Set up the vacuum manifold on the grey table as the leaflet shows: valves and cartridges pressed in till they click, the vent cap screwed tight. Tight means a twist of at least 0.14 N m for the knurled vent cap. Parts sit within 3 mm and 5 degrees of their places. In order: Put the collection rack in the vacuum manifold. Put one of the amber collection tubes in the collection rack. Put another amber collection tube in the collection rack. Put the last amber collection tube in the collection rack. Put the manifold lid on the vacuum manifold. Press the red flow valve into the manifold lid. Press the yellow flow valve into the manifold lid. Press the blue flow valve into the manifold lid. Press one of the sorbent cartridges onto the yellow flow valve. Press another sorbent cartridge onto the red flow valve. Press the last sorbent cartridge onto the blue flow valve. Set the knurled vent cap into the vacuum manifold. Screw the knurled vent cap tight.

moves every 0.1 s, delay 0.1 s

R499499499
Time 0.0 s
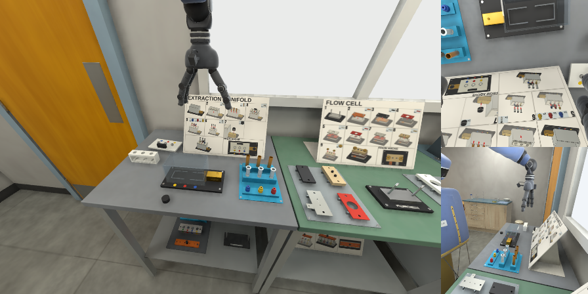C534 R479546386500600500404500529152t500408677i515590678m485590678e557451303 E517534

B499503499
B497510497
B494519495
B492529492
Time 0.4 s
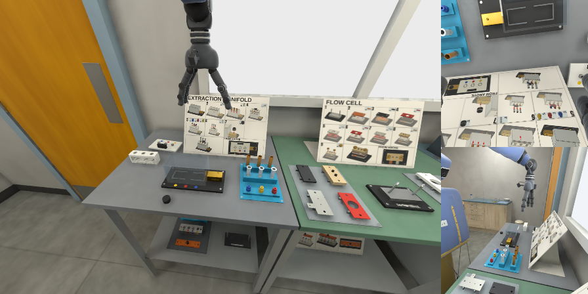C534 R479546386500600500404500529152t500408677i515590678m485590678e557451303 E517534

B489538489
B486546487
B485553486
B484558484
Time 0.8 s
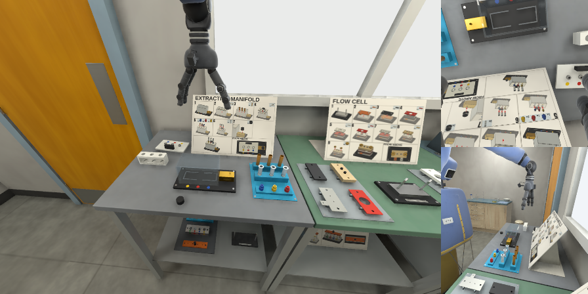C534 R479546386500600500404500529152t500408677i515590678m485590678e559452303 E517534

B482563483
B481565482
B481566482
B481566482
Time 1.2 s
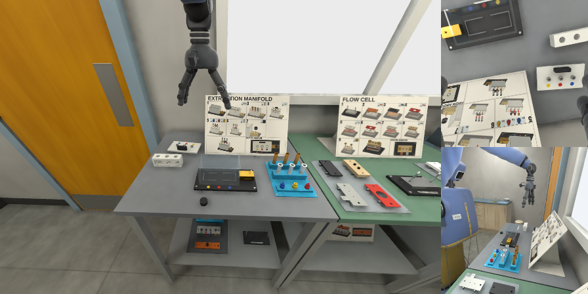C534 R479546386500600500404500529152t500408677i515590678m485590678e560452303 E517534

B482564482
B483560483
B484555485
B486549487
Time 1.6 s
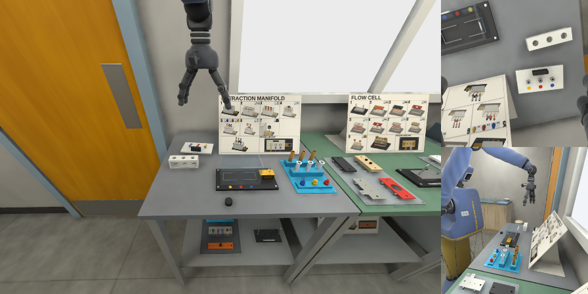C534 R480546387500600500404500529152t500408677i515590678m485590678e560452303 E517534

B488541489
B490532491
B493523494
B496513497
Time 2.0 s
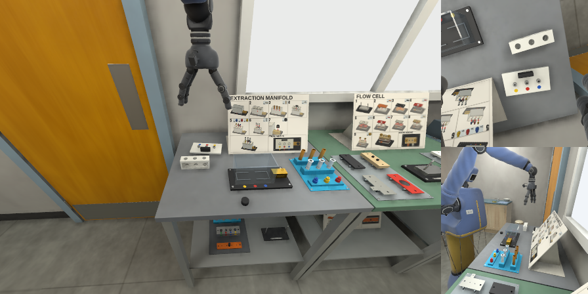C534 R480546387501600500404501529152t500408677i515590678m485590678e559452303 E517534

hold
hold
hold
hold
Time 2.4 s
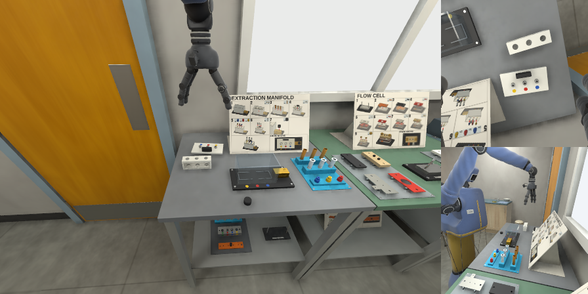C534 R480546387500600500404500529152t500408677i515590678m485590678e557452303 E517534

hold
hold
hold
hold
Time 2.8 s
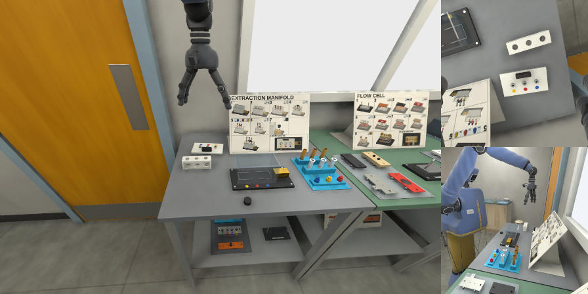C534 R479546386500600500404500529152t500408677i515590678m485590678e557451303 E517534

E493500
E472500
E446500
E429500
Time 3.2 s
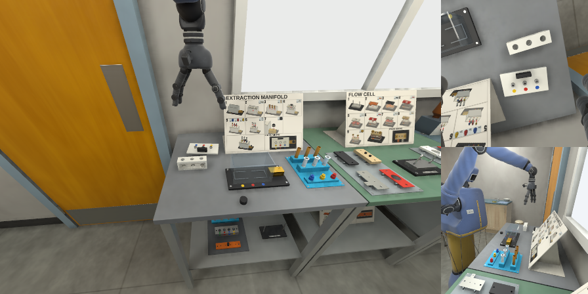C534 R470546385500600500403500524152t500408677i515590678m485590678e553451306 E514534

E434500
E457500
hold
hold
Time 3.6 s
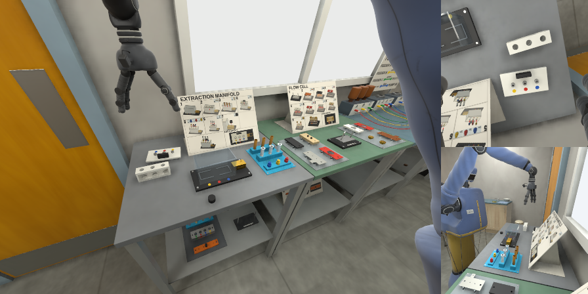C534 R431546374500600500400500499152t500408677i515590678m485590678e531451318 E499534

hold
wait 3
R499499498t500506500i500494500m500494500
R498499497t500512500i500488500m500488500
R497501496500499500500t500511500i500489500m500489500
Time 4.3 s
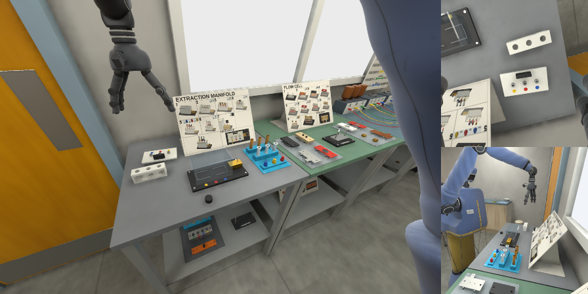C534 R429546373500600500400500497152t500409677i515589678m485589678e529451319 E499534

R496502496500498500500t500510499i500490499m500490499
R496505496499498500500t500507499i500490499m500490499
R496507495499498500500t500506500i500489500m500489500
R496509495499497500500t500506500i500488500m500488500
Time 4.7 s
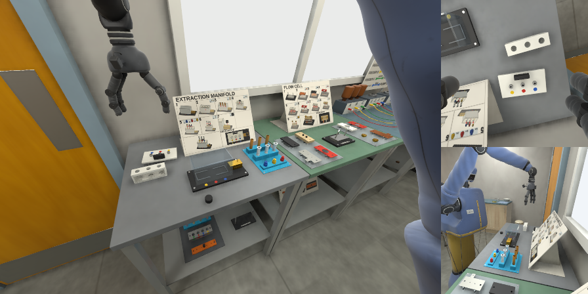C534 R428547372500600500400500495127t500424677i515574678m485574678e529452319 E499534

R496510495499496500500t500507500i500488500m500488500
R495512495499496500500t500508500i500488500m500488500
R495514495499495500500t500508500i500488500m500488500
R495516495499495500500t500508500i500488500m500488500
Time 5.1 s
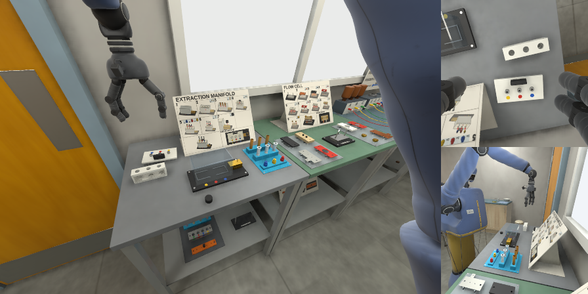C534 R426552370500600498401500490105t500432677i515560678m485560678e528454322 E499534

R496515496499495500500t500509500i500488500m500488500
R496515496498495500500t500509500i500488500m500488500
R497516496498496500500t500510500i500489500m500489500
R497516496499496499500t500509500i500495500m500495500e495507506
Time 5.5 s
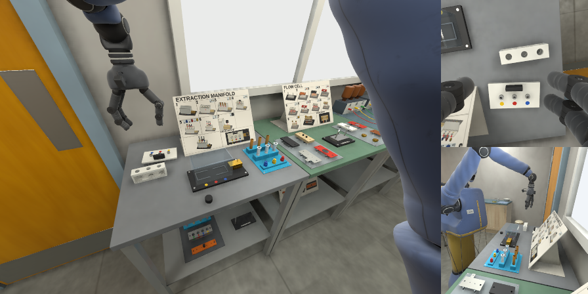C534 R425559369501600496402500482081t500442677i515546678m485546678e527457325 E499534

R497515496499495500500t500511500i500496500m500496500e494505504
R496515496499495500500t500512500
R497516496499496500500t500502500i500497500m500497500
R497516497498496500500t500510498i500489498m500489498
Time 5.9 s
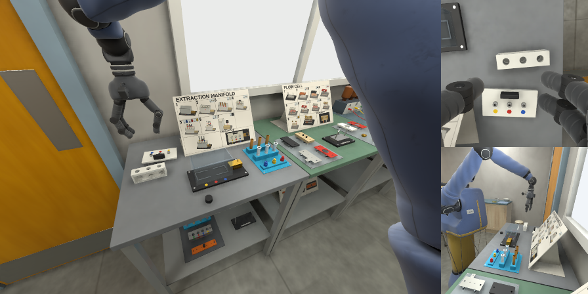C534 R423566368502600494403500476062t500454677i515539678m485539678e525460327 E499534

R497516497498495500500t500501500i500499500m500499500
R497516497499495500500t500512498i500494499m500494499
R497515496499495500500t500501501i500505501m500505501
R497516496499495500500
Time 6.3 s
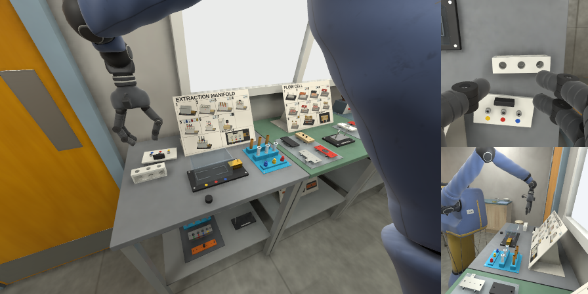C534 R422574367502600492405500469051t500460676i515534678m485534678e524463330 E499534

R498516497499495500500
R498516497499496500500
R497515497498496500500
R497516497498495500500
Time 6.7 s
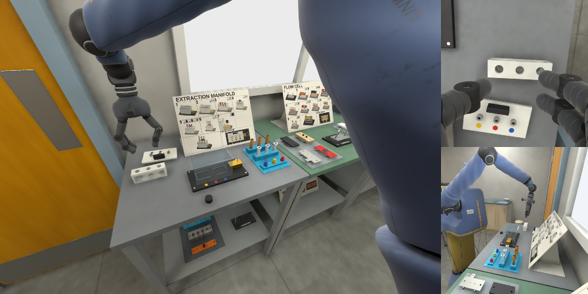C534 R421581365503599490407499462054t500461677i515538678m485538678e522467333 E499534

R498516498499495500500e493507504
R498515498499495500500
R498514497499496500500
R498514497499496500500
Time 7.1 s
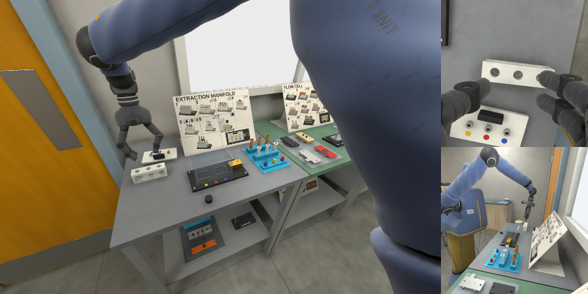C534 R421588365504599488410498456054t500461677i515538678m485538678e520470334 E499534

R498513498499496500500
R499511498499497500500
R499509498499497500500
R499506498
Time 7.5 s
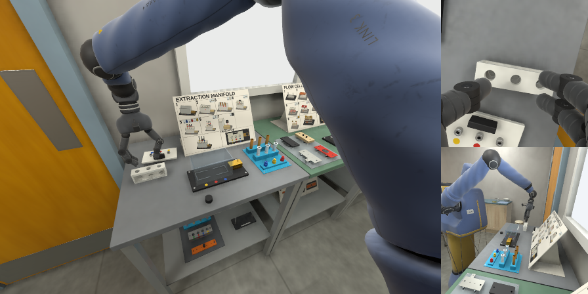C534 R420594364505599486413498451054t500461677i515538678m485538678e518473336 E499534

R499505498500499500500
R500503499500499500500
R500502499500499500500
hold
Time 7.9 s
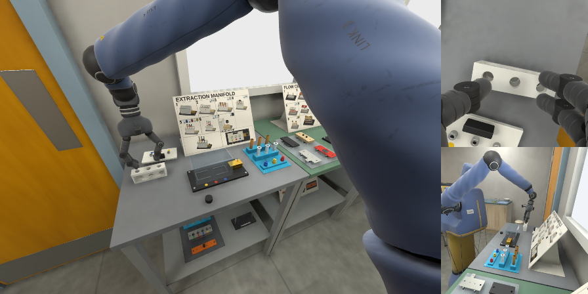C534 R420597364506599486414497449054t500461677i515538678m485538678e517474337 E499534

hold
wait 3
R499498498
hold
hold
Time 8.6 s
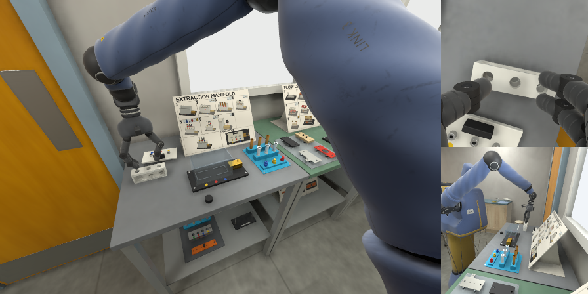C534 R420597364506599486414497448054t500461677i515538678m485538678e517474337 E499534

hold
R500500498
R500501498
R499503498500499500500
R499504498
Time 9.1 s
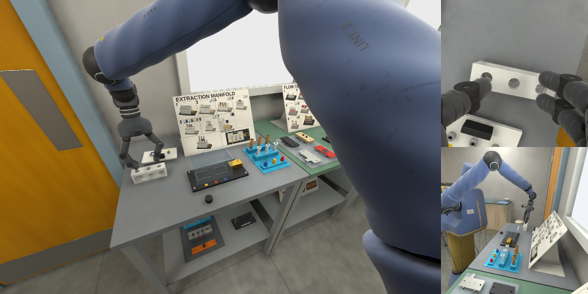C534 R420598363506599486414497448054t500461677i515538678m485538678e517474337 E499534

R499505498
R499505498
R500505498500499500500
R500504498
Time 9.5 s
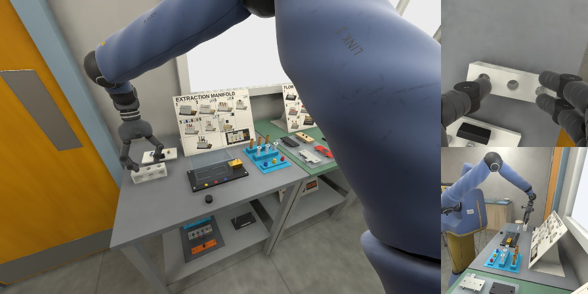C534 R419600363506599485415497447054t500461677i515538678m485538678e516476338 E499534

R499504498
R499504498
R500505498
R500505499e498502501
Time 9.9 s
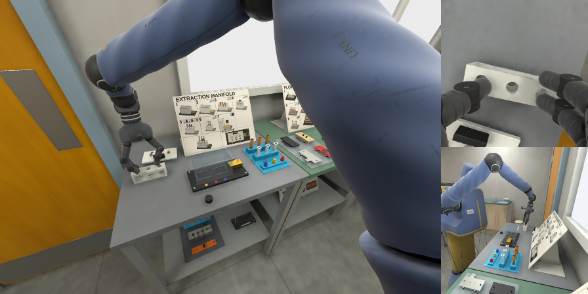C534 R419602363506599485415497447054t500461677i515538678m485538678e516477339 E499534

R500505499
R499504499
R500505499
R500499499
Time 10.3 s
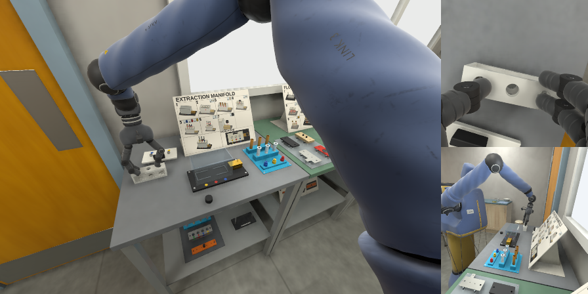C534 R419604363506599485415497447054t500461677i515538678m485538678e515478339 E499534

hold
hold
hold
hold
hold
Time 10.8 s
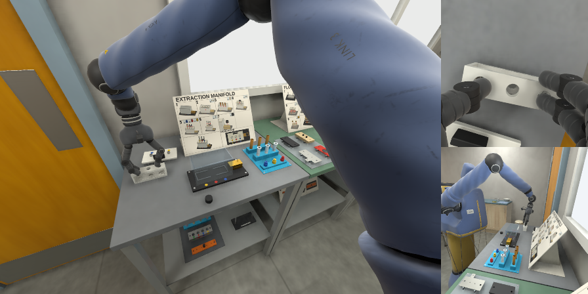C534 R419604363506599485415497447054t500461677i515538678m485538678e515478339 E499534

Rt500505500i500495500m500495500
R499499499i500490500m500489500
Rt500505500i500495500m500490500
Rt500506500i500495500m500501500
Rt500506500i500497500
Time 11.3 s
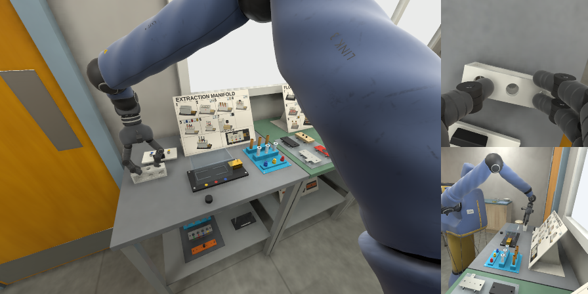C534 R419604363506599485415497447044t500465677i515531678m485533679e515478339 E499534

Rt500506500
Rt500504499i500497499m500493499
Rt500511496i500491497m500485497
Rt500517494i500486496m500480496
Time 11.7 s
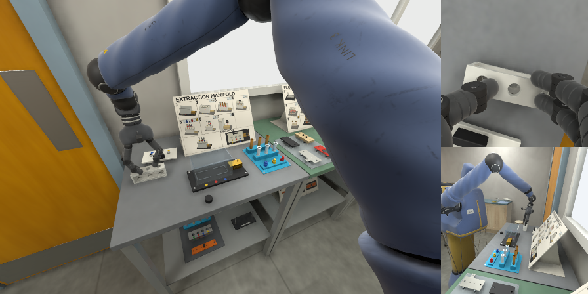C534 R419604363506599486415497447039t500469677i515528678m485535678e515478339 E499534

Ri500489497
R500500498
Rt500515495i500499500m500483496
Rt500513496i500502501m500484497
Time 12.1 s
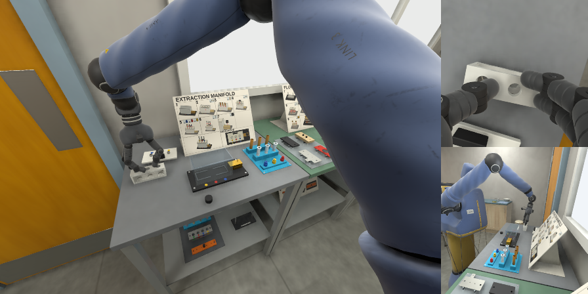C534 R419604363505599485415497447032t500470676i515516674m485535679e516478340 E499534

Rt500511497i500504502m500485497
Rt500509497i500505501m500486497
Rt500508497i500504501m500487497
Rt500507498m500488498
hold
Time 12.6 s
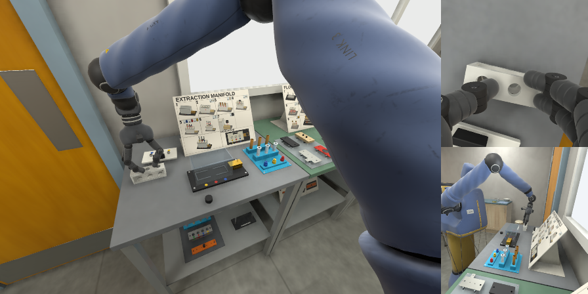C534 R419604363505599485415496447035t500470676i515520676m485534678e516478340 E499534

Rt500510497m500487497
Ri500499500
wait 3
R500499499
R500496499
R500492499
R499487499t500507498i500502501m500489498
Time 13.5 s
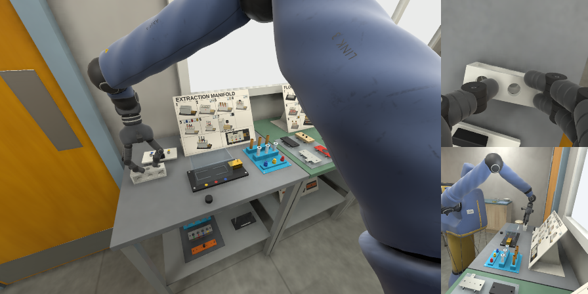C534 R419604363505599485415497447035t500470676i515520676m485534679e516477339 E499534

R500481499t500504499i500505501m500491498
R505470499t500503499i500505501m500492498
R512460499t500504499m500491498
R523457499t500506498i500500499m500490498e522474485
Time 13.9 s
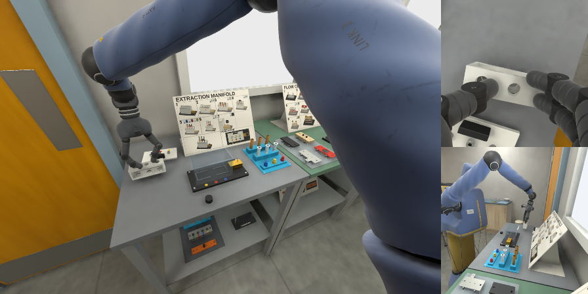C534 R420596363506599486415497447036t500470676i515524677m485534679e517473336 E499534

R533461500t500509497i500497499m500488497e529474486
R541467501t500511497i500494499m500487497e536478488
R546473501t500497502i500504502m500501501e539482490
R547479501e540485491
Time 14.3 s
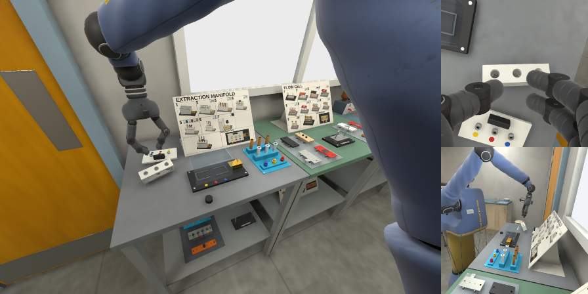C534 R433579363505599486415497447023t500477674i515522676m485523676e530462331 E499534

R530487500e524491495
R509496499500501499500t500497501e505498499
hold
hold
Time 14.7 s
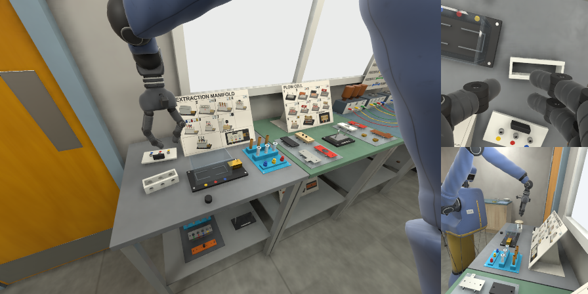C534 R446574364505599486415497447032t500472677i515527678m485527678e542458328 E499534

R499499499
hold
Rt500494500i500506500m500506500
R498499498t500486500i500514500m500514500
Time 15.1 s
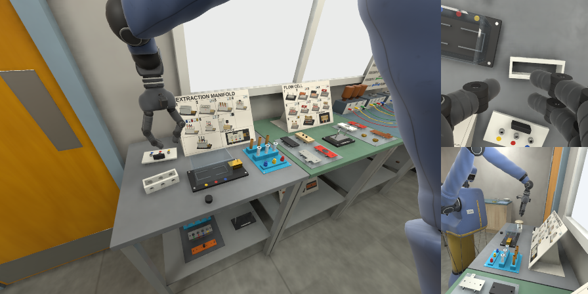C534 R446574364506599486415497448033t500471677i515527678m485527678e542457328 E499534

Rt500478500i500522500m500522500
R497500498t500474500i500526500m500526500
R497500498499500499500t500473500i500528500m500528500
R496500497t500474500i500528500m500528500
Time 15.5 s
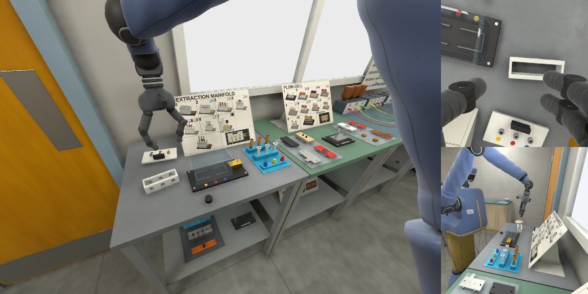C534 R445574363506599486415497448073t500451677i515547679m485547678e541457328 E499534

R495500496t500474500i500524500m500523500
R495501496499500499500t500480500i500518500m500518500
R495502496498500499500i500514499m500515499
R494503497498500499500t500492499
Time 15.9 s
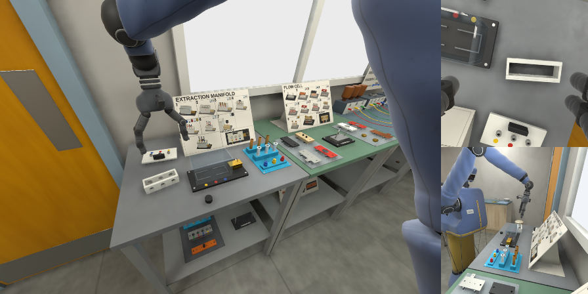C534 R444574362507599484415498448136t500419677i515578679m485577679e539458328 E499534

R494504497498500499500t500495499
R494506495498500498500t500497499
R493507495498500498500t500501500
R493507495498501498500t500501500
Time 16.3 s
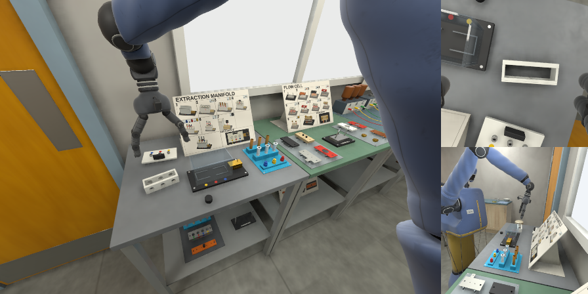C534 R442576361509598481415498448152t500411676i515586678m485586678e535460329 E499534

R493508496498501498500
R494508496498500498500
R494509496497500498500
R494509496497500498500
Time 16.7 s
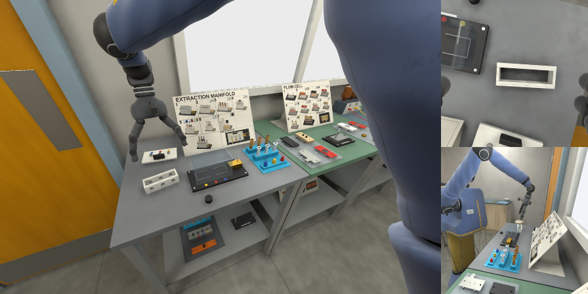C534 R439580360511597478414498448152t500412676i515586678m485587678e530462330 E499534

R494510496497500498500
R494509496498500498500
R495509496498500498500
R495509496497500498500
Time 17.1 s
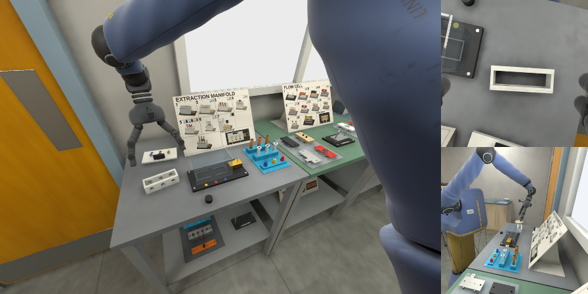C534 R437585358514595474414499448152t500412676i515586678m485587678e524465332 E499534

R495510497497501498500
R496510498498501498500
R496510497498500498500
R496509497498500498500
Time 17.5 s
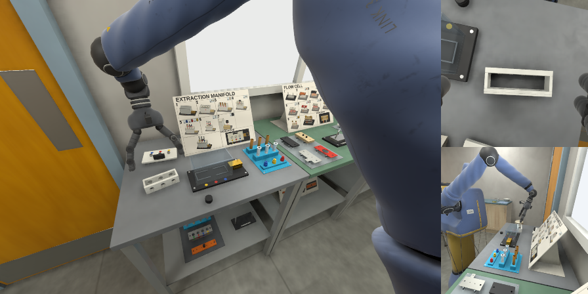C534 R435589357517594470414499449152t500412676i515586678m485587678e520469333 E499534

R497508497498500498500
R497507498498500499500e489505500
R497506498498500499500e490505500
R498505498498500499500
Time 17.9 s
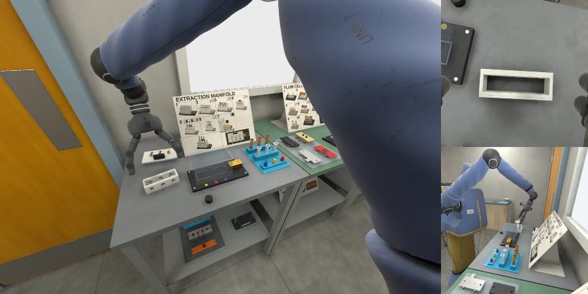C534 R434593356519592467414500449152t500412676i515586678m485587678e515471334 E499534

R499505498499500499500
R499505498499500499500
R499503498
R499502499
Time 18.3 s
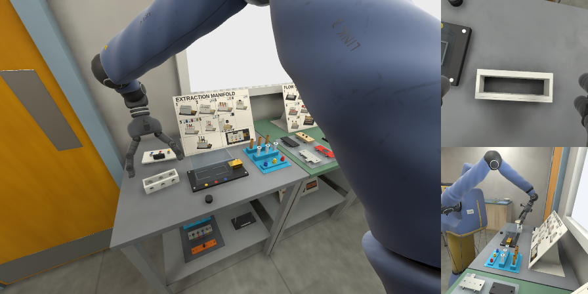C534 R434595356521591465414500449152t500412676i515586678m485587678e512473334 E499534

R500501499500500499500
R500501499
hold
R500500499
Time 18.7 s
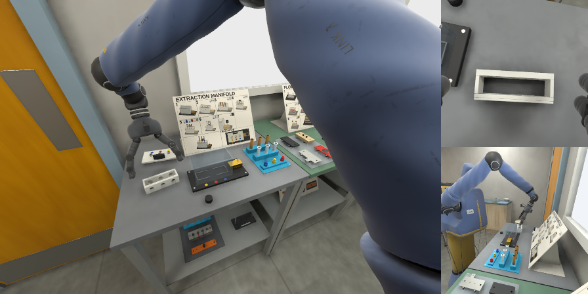C534 R434596356522591464414500449152t500412676i515586678m485587678e511473334 E499534

hold
hold
R499503499499500500500
R499509498
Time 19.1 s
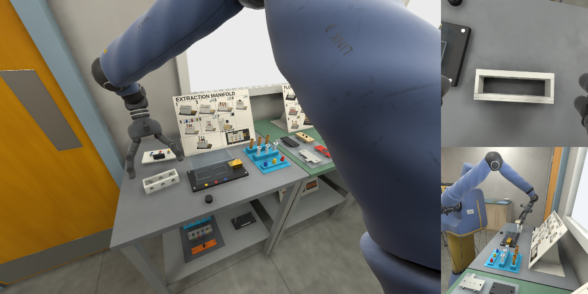C534 R434597356522591464414500449152t500412676i515586678m485587678e511473334 E499534

R499514499
R500516499
R500515499
R500514499
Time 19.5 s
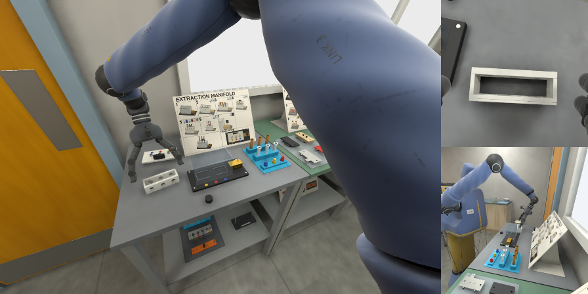C534 R433602356522590463414500449152t500412676i515586678m485587678e511477337 E499534

R500512498
R500513498
R500513499
R499512499
